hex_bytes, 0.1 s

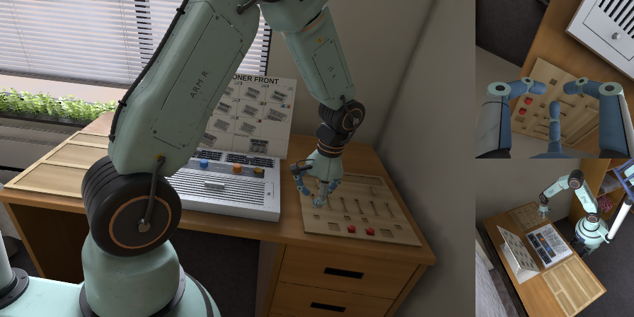R 243 477 565, 0 100 1, 11 -1 99, 30, tips 0 -23 133, 20 12 133, -20 12 133. Base. Camera 562, 4 54 84, 100 -7 0

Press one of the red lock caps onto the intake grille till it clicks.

6C37BF8228157FA7F6C97800800800800800800800800800800800800
